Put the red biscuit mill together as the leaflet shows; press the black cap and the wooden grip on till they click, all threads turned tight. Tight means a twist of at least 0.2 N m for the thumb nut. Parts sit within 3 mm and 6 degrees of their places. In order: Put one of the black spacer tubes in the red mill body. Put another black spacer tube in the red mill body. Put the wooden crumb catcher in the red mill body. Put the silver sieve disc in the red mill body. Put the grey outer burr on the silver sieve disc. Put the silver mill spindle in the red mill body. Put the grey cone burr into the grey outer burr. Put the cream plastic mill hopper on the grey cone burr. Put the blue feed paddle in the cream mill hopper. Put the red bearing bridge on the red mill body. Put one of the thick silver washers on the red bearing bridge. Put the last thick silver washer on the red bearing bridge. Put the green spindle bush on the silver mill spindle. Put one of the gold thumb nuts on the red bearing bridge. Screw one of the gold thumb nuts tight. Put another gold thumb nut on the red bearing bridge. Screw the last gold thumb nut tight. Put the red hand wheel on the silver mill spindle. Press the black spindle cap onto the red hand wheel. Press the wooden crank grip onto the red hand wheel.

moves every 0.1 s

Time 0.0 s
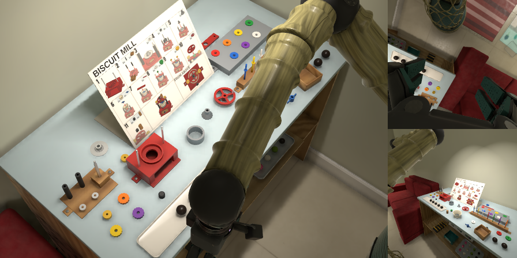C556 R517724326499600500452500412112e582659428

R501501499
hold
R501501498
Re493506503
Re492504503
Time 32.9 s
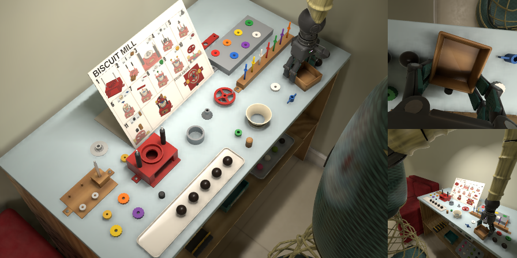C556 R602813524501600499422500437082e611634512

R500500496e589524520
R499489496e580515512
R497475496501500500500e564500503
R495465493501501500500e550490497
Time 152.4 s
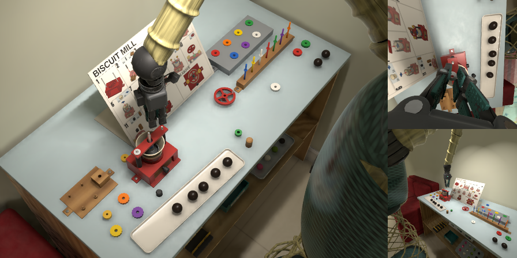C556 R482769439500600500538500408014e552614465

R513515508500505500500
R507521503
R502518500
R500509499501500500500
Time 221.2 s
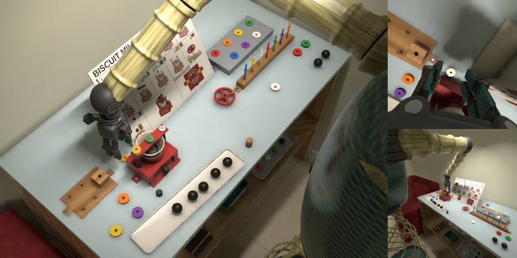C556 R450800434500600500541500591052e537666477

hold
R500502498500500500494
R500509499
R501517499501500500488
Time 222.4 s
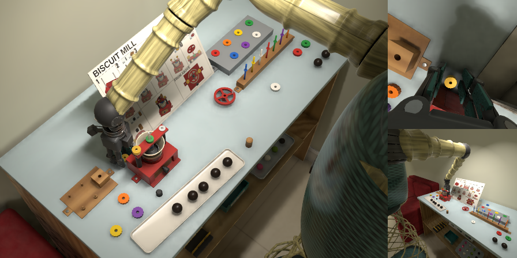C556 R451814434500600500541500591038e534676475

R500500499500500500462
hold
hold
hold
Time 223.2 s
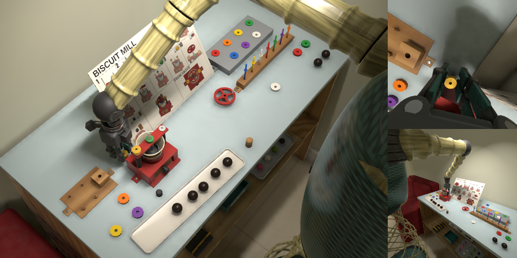C556 R450808434500600500541500591025e535671476

R501448498e509481507
R501446499500500500500e509480506
R501448499e509482505
R503457500e508488505
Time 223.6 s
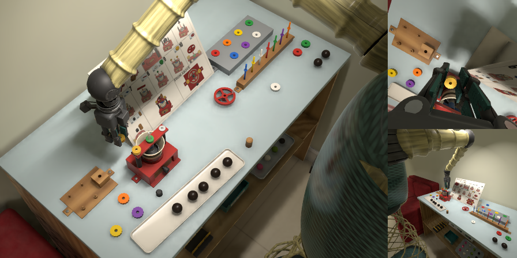C556 R451783434499600500541500591025e541656479

R505468499500503499500
R507481500500510499500
R507488501500515500500
R508491500500518500500
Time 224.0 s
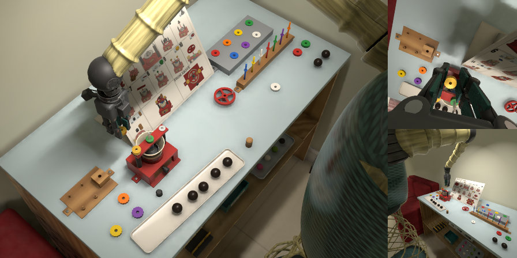C556 R453775435500600500553500585025e545648480

R508490500500519500500e499502500
R509491500500519500500e499503501
R510493500500519500500e500502501
R510493501500519500500e499501500
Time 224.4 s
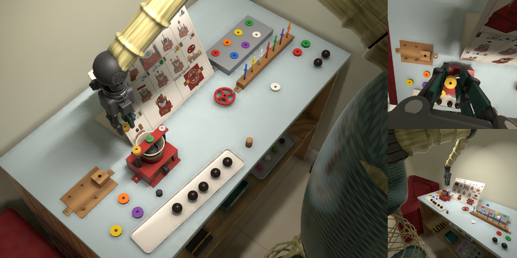C556 R457771436500600500577500564025e547642480

R511494500500518499500e499502500
R510493501501518499500e499502500
R511495501501519499500
R511496500500519500500
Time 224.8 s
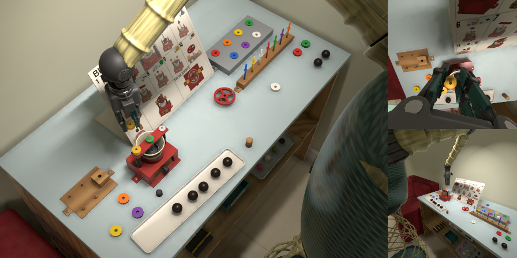C556 R462769437500600500592499540025e550636479

R510496500500518500500
R510497501500518500500
R510497501500519500500
R510498500500519500500
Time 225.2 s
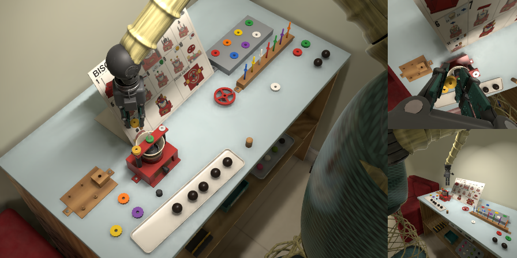C556 R466767438500600500599500512025e552630477

R511499500500519500500e498505501
R511499500501519500500e498505501
R511500501501518499500e497505500
R511500501500518499500
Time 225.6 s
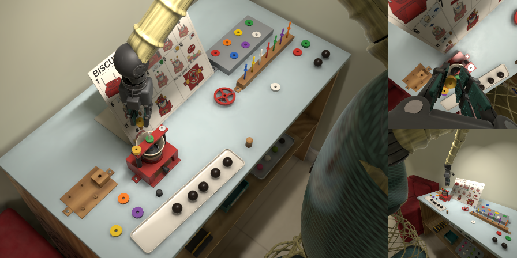C556 R471767438500600500599500484025e553626476

R510499500500519500500
R511500500500519500500
R511499500500518500500
R510500501500518500500
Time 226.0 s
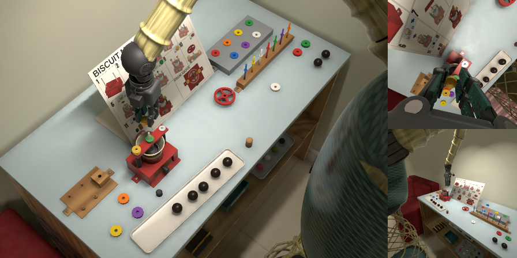C556 R475767439500600500592500460025e554620473

R510500500500519500500e496505500
R510501500501519500500e496505500
R510500500501518500500e495505500
R510501500500518499500e495505499
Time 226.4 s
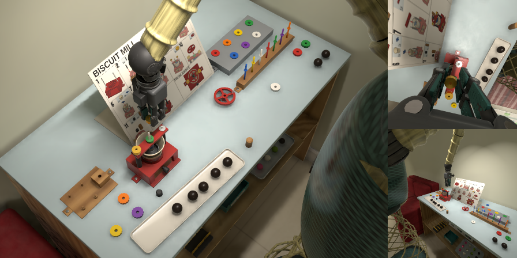C556 R480767440500600500575500434025e554616469

R510501501500519500500e495505499
R509501501500519500500e495505499
R508501500500519500500e494505499
R508502499500518500500
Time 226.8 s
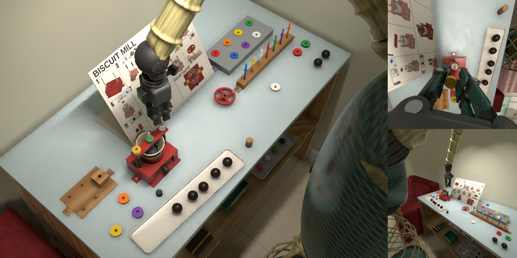C556 R483768441500600500556499417025e554612465

R508503499500518500500
R508506500501514500500
R508509500501509500500
R506515499500505500500
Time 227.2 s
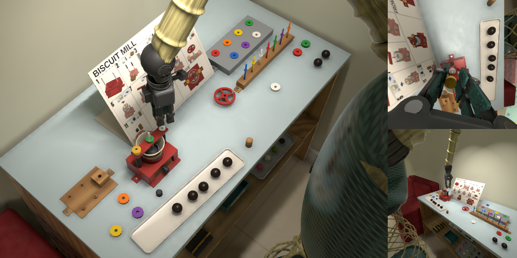C556 R486771442500600500536500407025e552610460

R503519499
R501514499
hold
R501500498
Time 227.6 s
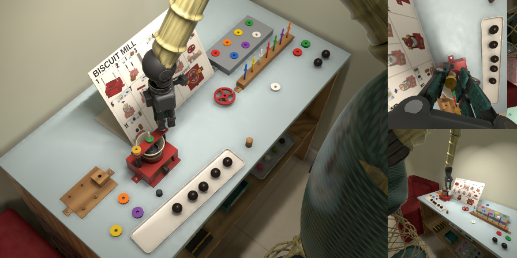C556 R487775442501600499535499406025e549613460

hold
hold
R502501498
R504502497
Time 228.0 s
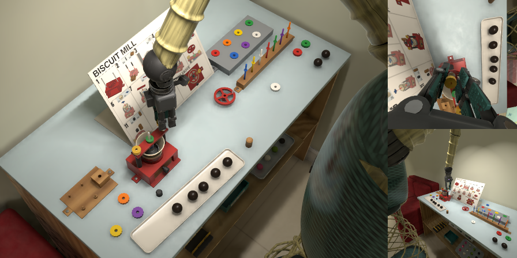C556 R487776442501600499535499406025e549612459

R504503497
R502504497
R500506498
R500506499501500500500
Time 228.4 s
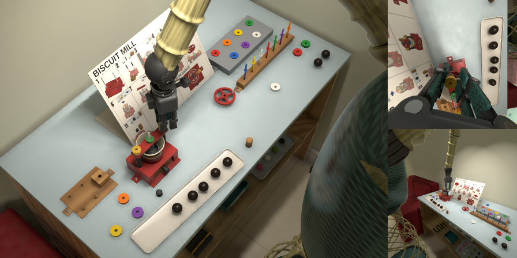C556 R488777441500600500535499406025e548613459

R500506498
R501505497e495519513
hold
hold
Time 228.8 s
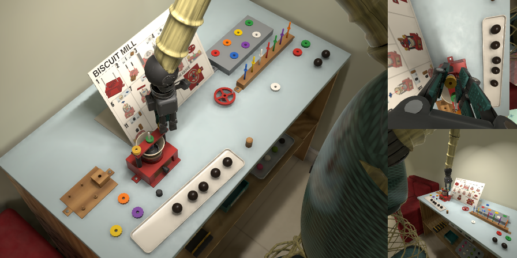C556 R488779441500600500535500406025e547614458

R502502498
hold
R502501498500500500511
hold
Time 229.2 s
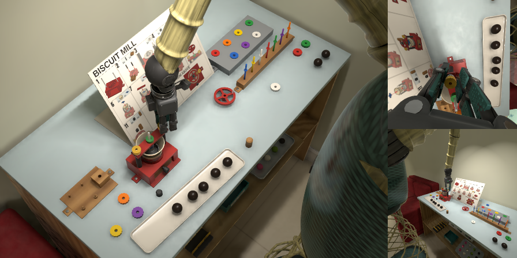C556 R488779441500600500535500406033e547614458

hold
hold
R499500497
R493500496
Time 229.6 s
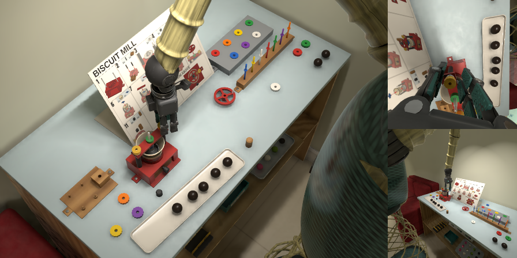C556 R488779441500600500535500406036e547614458

R489501494
R492501495
hold
hold
